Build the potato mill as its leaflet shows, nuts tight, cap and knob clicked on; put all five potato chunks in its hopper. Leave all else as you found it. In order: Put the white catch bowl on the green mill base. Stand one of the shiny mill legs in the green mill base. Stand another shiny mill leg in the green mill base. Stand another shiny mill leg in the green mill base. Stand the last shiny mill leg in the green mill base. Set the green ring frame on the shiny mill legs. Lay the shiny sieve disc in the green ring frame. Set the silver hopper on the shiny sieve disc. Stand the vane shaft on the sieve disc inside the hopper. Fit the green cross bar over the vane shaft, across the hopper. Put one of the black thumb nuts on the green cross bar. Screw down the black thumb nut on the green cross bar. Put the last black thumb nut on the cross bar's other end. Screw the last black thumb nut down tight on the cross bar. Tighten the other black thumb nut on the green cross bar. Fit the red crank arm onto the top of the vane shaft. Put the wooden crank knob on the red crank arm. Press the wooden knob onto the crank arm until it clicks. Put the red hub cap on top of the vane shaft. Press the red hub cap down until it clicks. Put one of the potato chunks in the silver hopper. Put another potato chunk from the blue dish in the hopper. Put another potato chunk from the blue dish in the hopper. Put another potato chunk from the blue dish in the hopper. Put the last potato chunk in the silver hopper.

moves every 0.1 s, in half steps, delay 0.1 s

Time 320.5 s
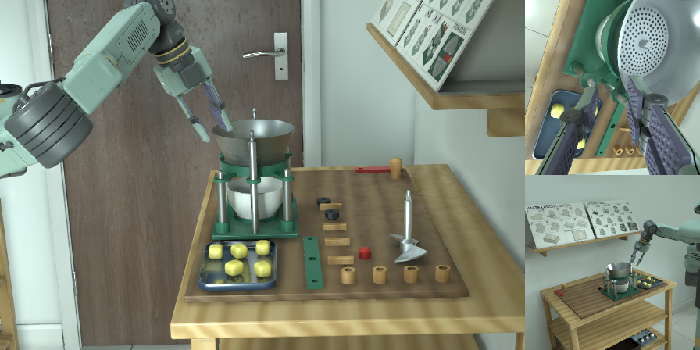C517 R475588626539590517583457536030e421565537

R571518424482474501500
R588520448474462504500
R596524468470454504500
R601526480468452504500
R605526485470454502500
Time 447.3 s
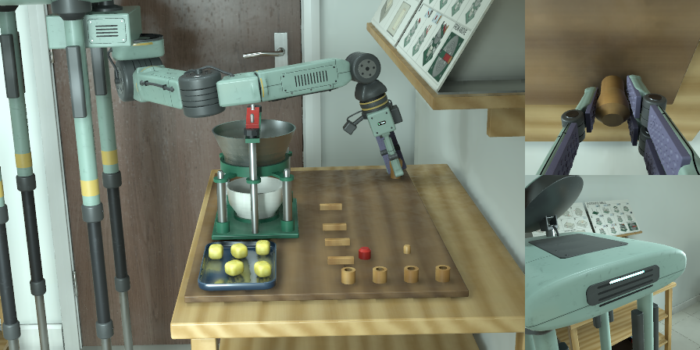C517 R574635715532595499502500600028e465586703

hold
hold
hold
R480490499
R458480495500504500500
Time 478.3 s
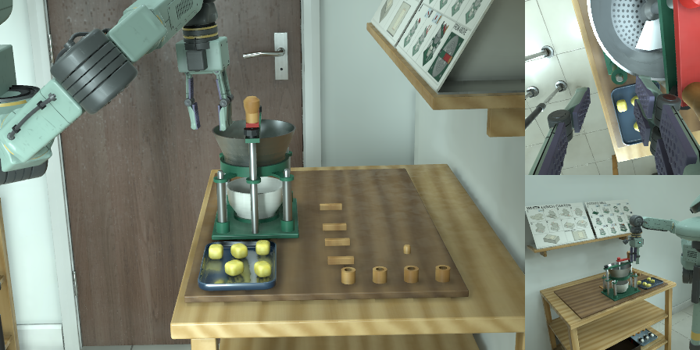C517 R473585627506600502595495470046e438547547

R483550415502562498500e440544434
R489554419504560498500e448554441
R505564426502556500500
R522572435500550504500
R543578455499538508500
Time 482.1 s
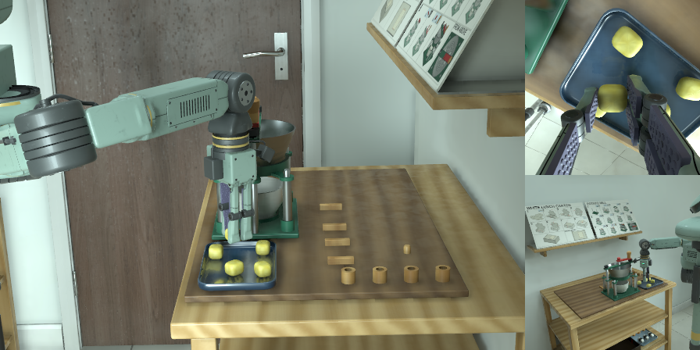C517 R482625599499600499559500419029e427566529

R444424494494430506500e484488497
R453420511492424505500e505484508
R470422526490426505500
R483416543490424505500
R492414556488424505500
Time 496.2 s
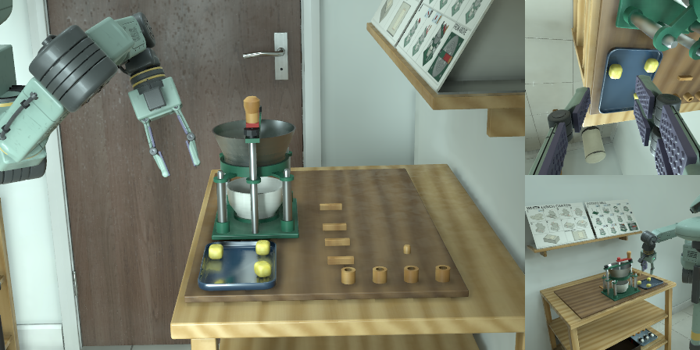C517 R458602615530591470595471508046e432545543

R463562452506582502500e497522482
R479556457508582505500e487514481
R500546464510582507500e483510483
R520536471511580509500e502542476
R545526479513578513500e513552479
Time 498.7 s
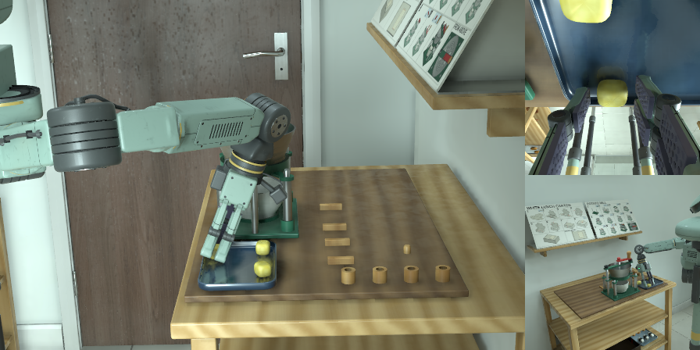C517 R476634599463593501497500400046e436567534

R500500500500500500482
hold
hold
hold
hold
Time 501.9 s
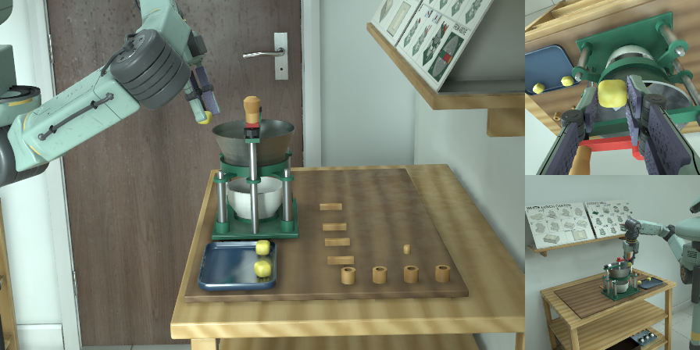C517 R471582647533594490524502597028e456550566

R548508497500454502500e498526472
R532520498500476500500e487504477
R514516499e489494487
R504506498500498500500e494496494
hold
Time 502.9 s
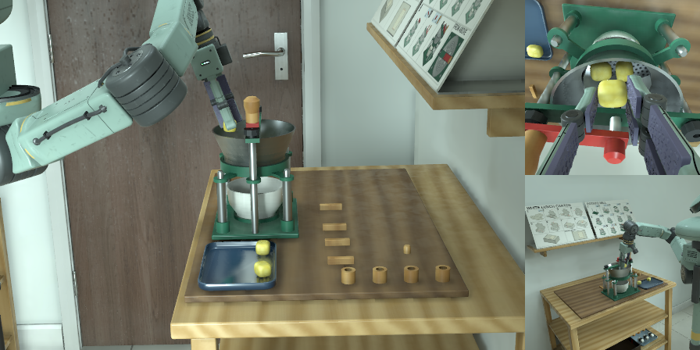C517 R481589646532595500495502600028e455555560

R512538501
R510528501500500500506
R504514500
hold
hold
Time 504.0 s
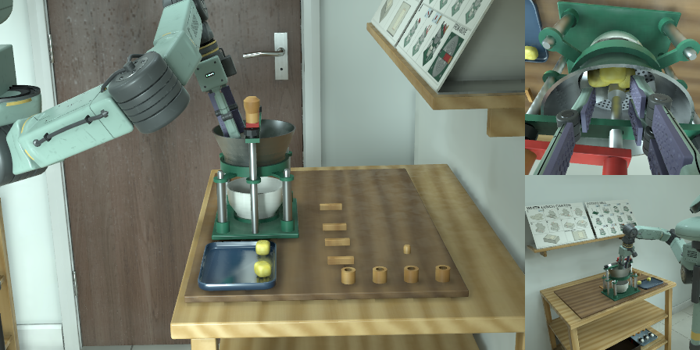C517 R482592646532595500495502600035e455557559

R486464471502496500500
R489482449502492498500
R493496423502488498500e452524429
R494506405500486498500e430526409
R497520398500486496500e412528404
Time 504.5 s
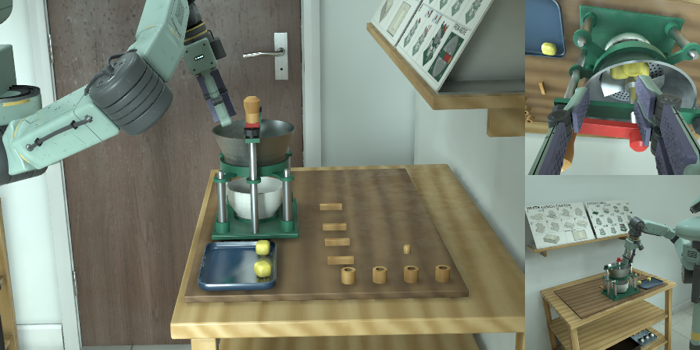C517 R479583636533594503489500599047e448557550

R502532402502488494500e408538410
R508544408503490492500
R510552408501490492500
R512554409501490492500
R512552413501492492500
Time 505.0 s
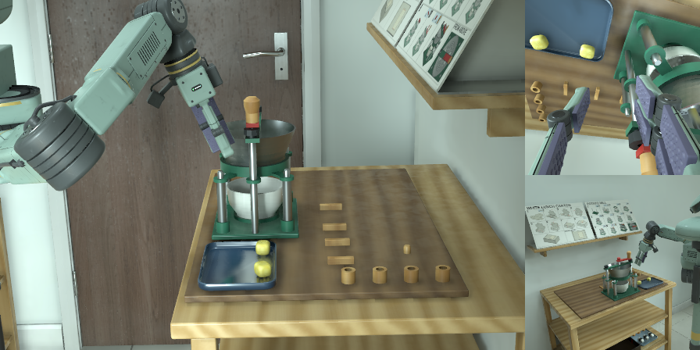C517 R480593610538592509478500598046e426572527

R514556415501490492500
R518562415501490492500
R521566419503490492500
R521568425503488492500
R520564435501490492500
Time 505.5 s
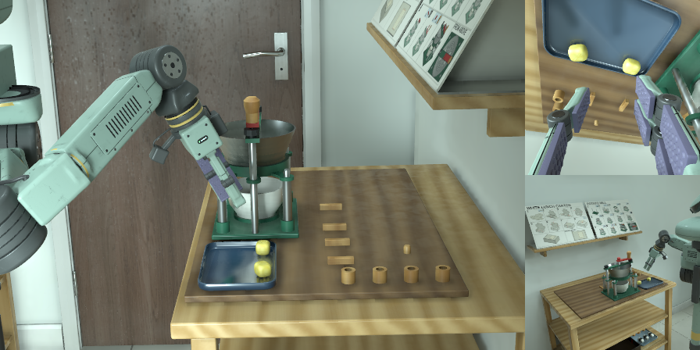C517 R484609587544589515469500595046e406598518

R522560445500492494500
R520548465500494498500
R515534487
R508520499
R504506500500500498500
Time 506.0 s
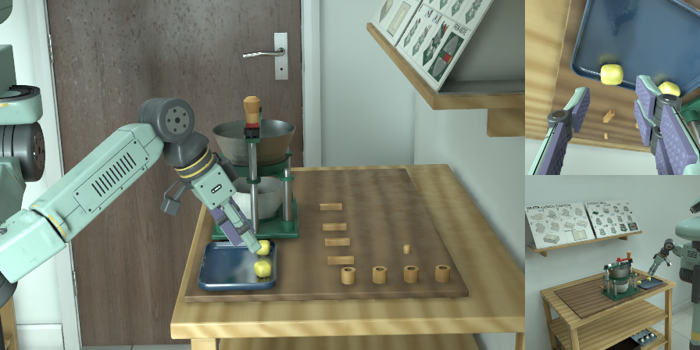C517 R489623576546587519462500593046e396613518

hold
hold
R506514504
R514528507500502502500
R519538509
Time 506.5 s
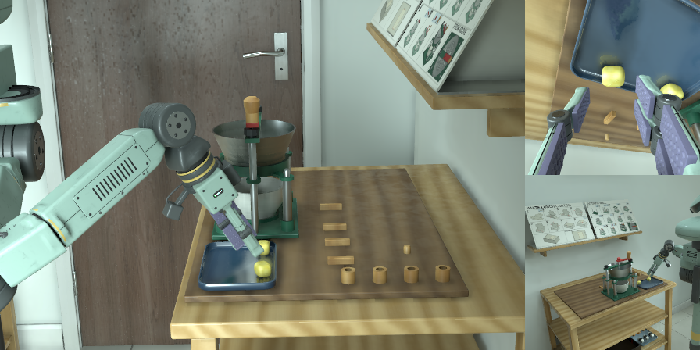C517 R490625576547586519462500593046e396614519

R521538509
R518532507
R512522505
R506512502
R502504502498500500500
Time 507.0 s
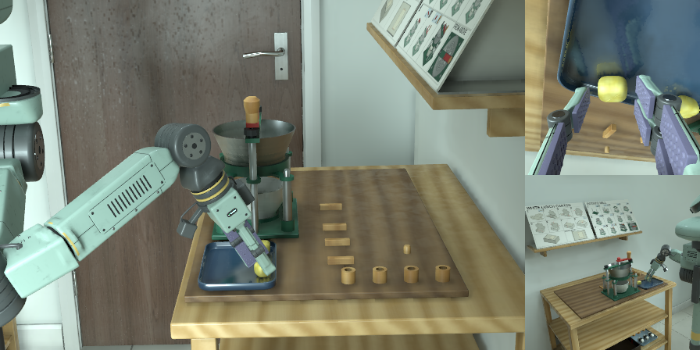C517 R495633578546587519463500593046e398617520

R500500500
R498498500500500500481
hold
R500500500
hold
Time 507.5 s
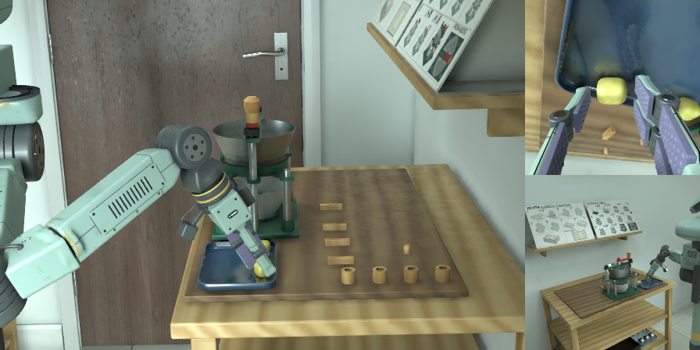C517 R495634578546587518463500593042e398617520

hold
hold
hold
hold
R500478500
R498454506
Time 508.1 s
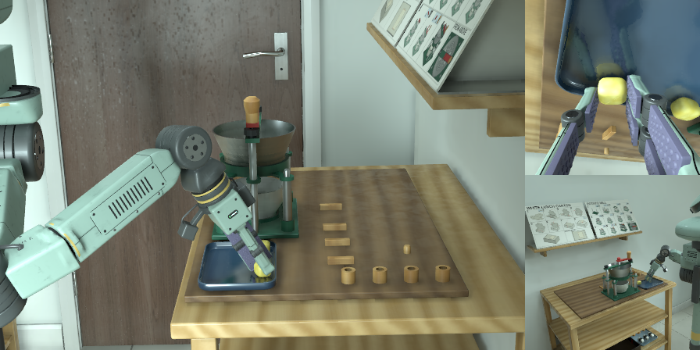C517 R495634578546587518463500593028e398617520

R489440521
R481436541498502502500e538456496
R474428556498502504500
R472426566498502506500
R470428568498504506500
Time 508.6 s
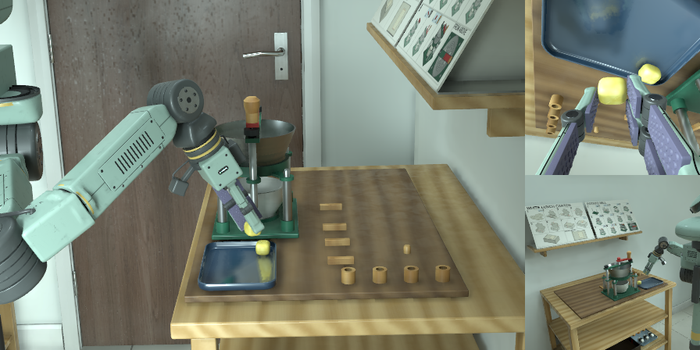C517 R491616587545588517464501593028e406606519

R471428572498504504500
R473430574496506504500
R475434575494506504500
R475434579494508504500e548374537
R475436579494510504500e539368547
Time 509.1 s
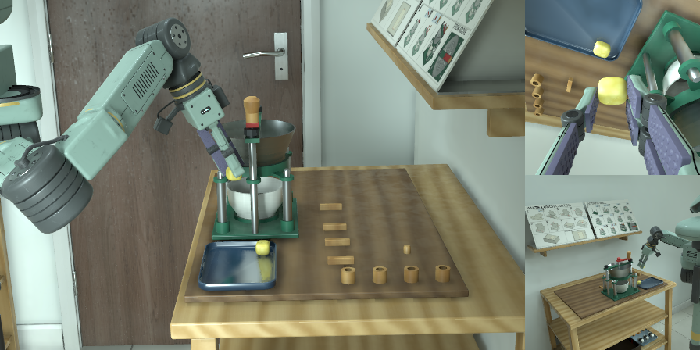C517 R483597607542590510469504595028e424583524

R477438583494510502500e546384561
R480444587494508502500e553402572
R486454591494506500500e563424582
R490462592496506498500e561438584
R497474582498504498500
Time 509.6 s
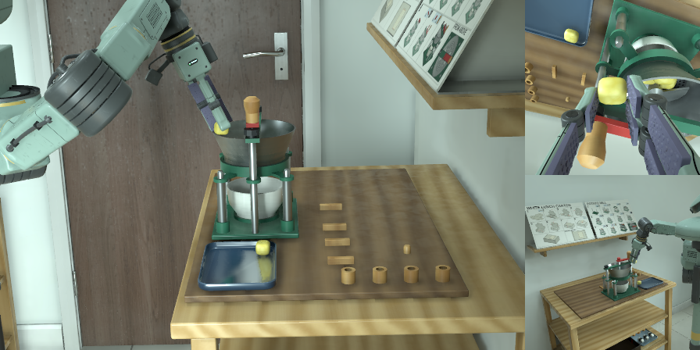C517 R478583630542591501477510597028e437553541

R500484566498502498500
R504504538
R509516517
R508514505500500500500
hold
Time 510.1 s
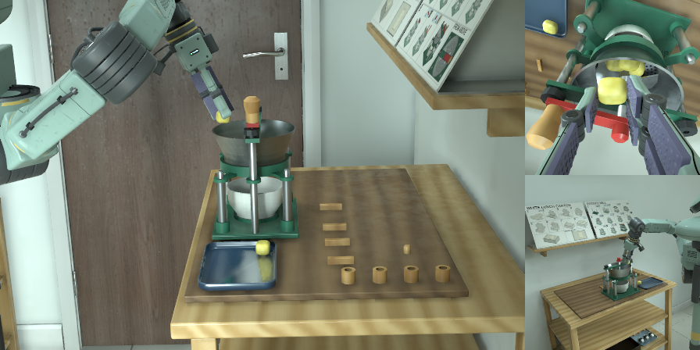C517 R478582642543590499479511597028e445545554

hold
hold
R508514499502500500500
R514530499
R518540497
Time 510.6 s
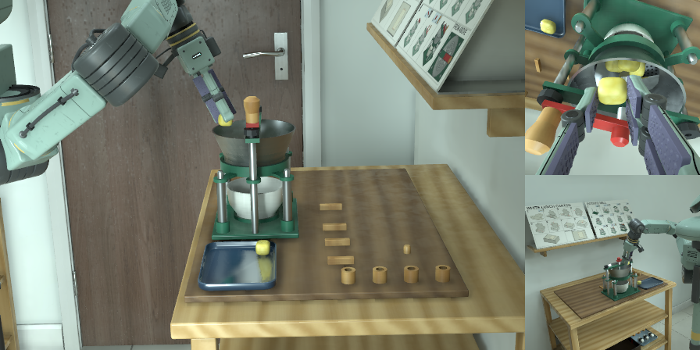C517 R480584642543590499479511597028e445546554

R518540499500498500500e518534495
R516534499e524542498
R512526501500500500507e524538502
R506514500e512520501
hold
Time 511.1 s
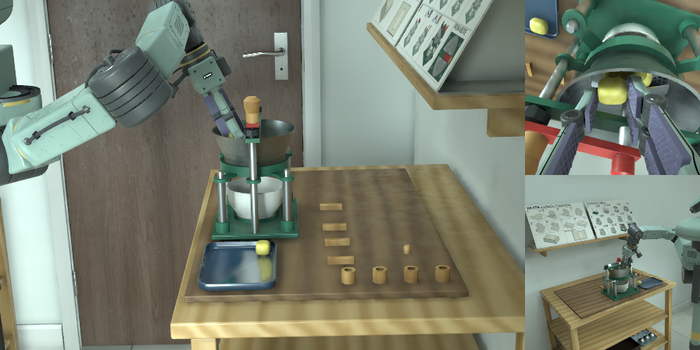C517 R484593642543591500478511597030e450554554

hold
hold
hold
hold
hold
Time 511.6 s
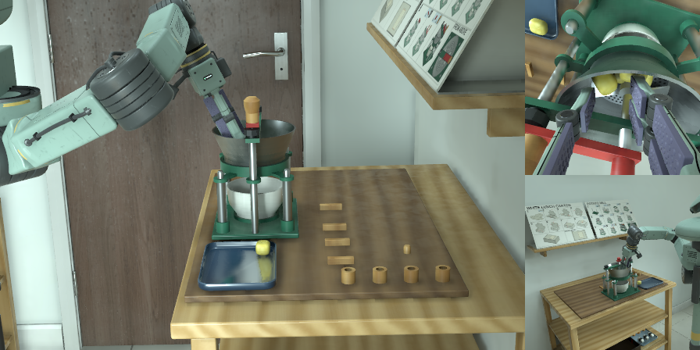C517 R484593642543590500478511597035e450555554

hold
R490478499
R480456499500500500510
R474446496
R477454490
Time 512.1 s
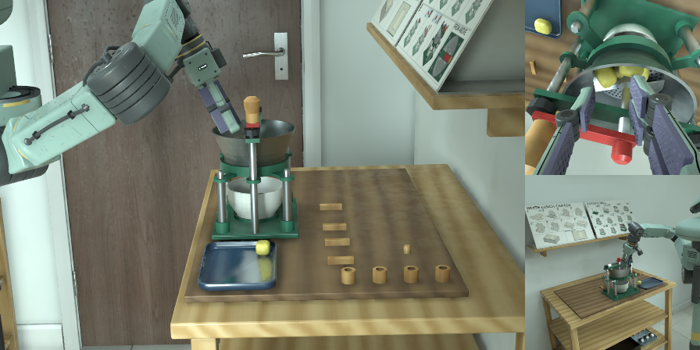C517 R481587642543590500478511597038e449553554

R484470469500500504500
R490490443500500506500
R495508418501502510500
R498522402501506516500e445536426
R506542402502516524500e438524434
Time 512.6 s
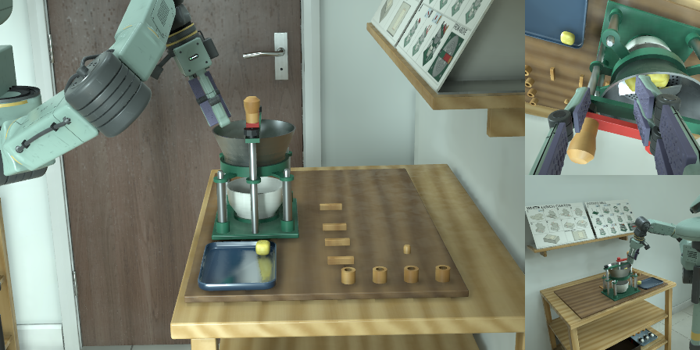C517 R478583628538593500479509597045e443555546

R514560413504526530500e455530451
R521574427506532536500e468522468
R528582438506534536500e475508480
R539584448506528530500e495520490
R551584461505520522500
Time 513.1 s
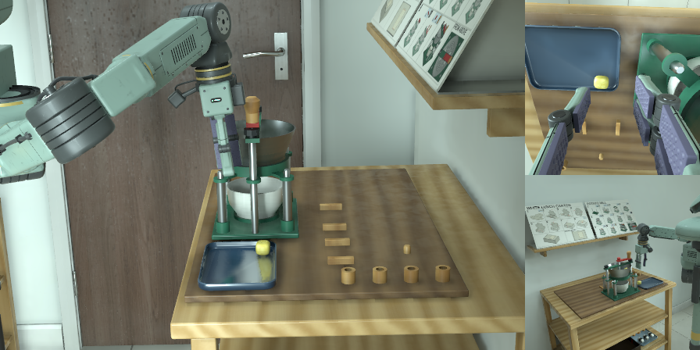C517 R483601607509600499502501600045e432561533

R560582478501512514500
R559572490
R540556499
R520540501
R508522503
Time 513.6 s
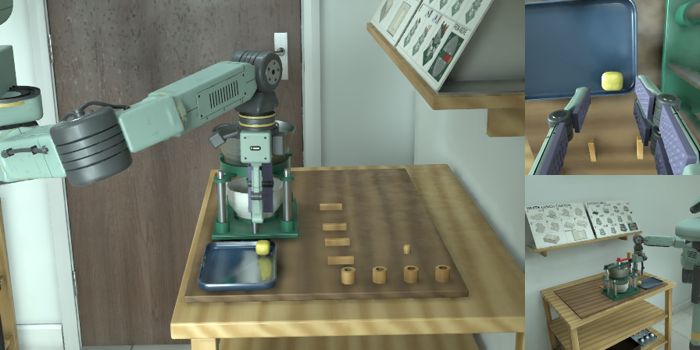C517 R495620603499600500509500600045e438571534

hold
hold
hold
R500514498502498500500
R500530498502496500500
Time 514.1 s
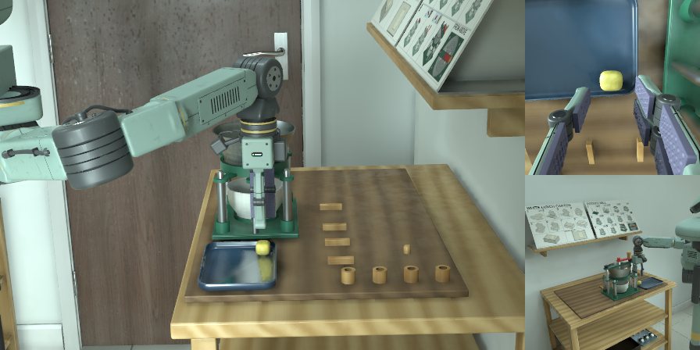C517 R496622603500600500509500600045e438572534

R500542498
R500542498
R500536500500498500500
R500526500
R500514500
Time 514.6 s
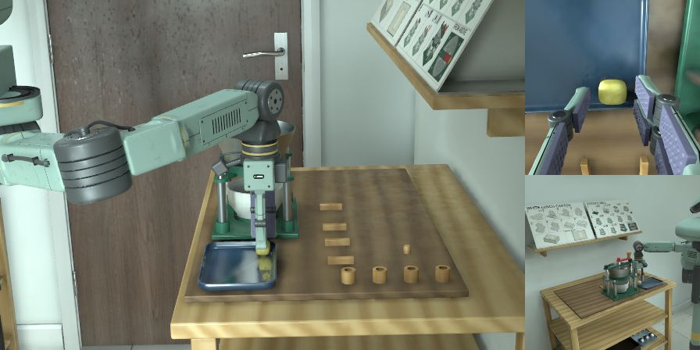C517 R496632603500600501507499600045e438577533

hold
hold
R500500500500500500482
hold
hold
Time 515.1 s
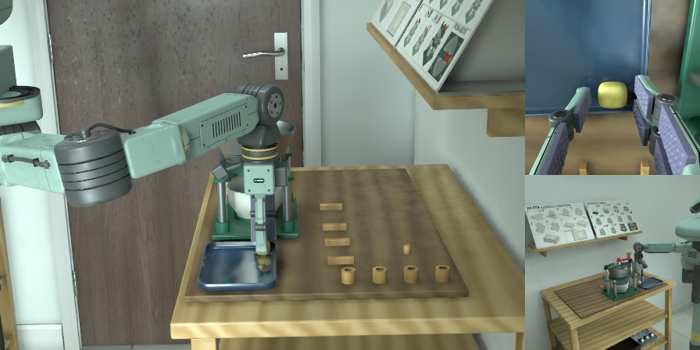C517 R496633602500600500507500600041e438578533

hold
hold
hold
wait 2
R500476500
R496452504502502496500
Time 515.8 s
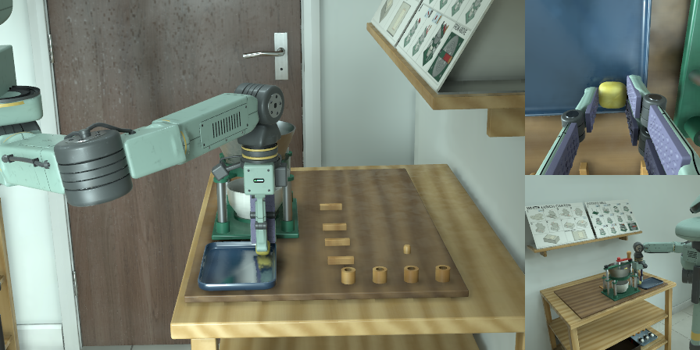C517 R496631602500600501507499600028e438577533

R483430513509510483500
R468420524516518469500
R458412531519520461500
R454410537519520461500
R449414543518518469500
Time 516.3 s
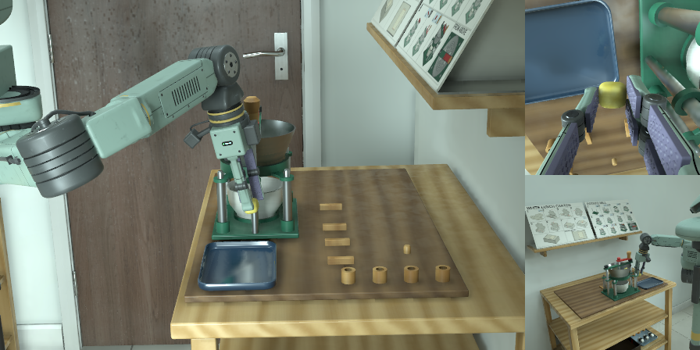C517 R489612608524597510517486597028e428572528

R447420547514514477500
R445424551509508487500
R442426558505504492500
R448434567504502494500
R457440577505504490500
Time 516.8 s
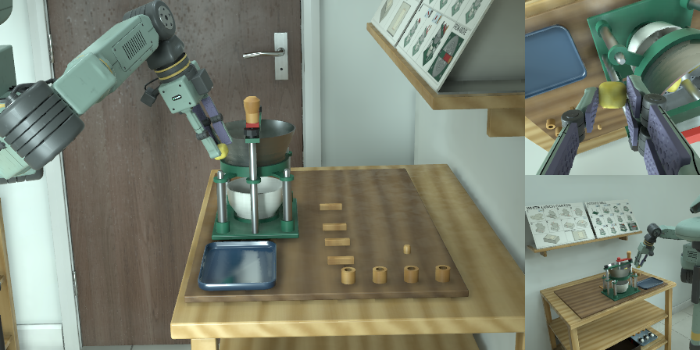C517 R474591621541590515523474594028e422561528

R474452593507508482500e562452558
R494466598510512477500e594478572
R508478593512512475500e597492578
R513488579510512477500e585498576
R517502553507508484500e566514558
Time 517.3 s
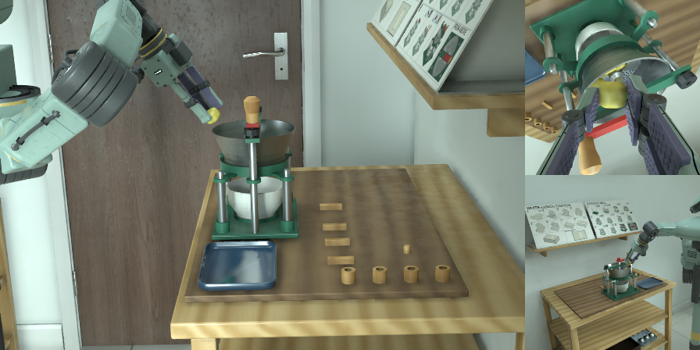C517 R471581645559579517525463589028e439551544

R518512527503504492500e538516529
R513510509
hold
hold
hold
R510514503
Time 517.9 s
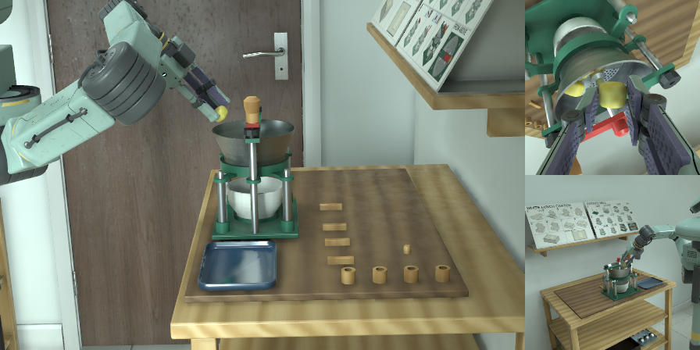C517 R474583651563576516526460588028e448552552

R520526505502498500500
R526534508
R528534506
R524530506
R518522505500500500507
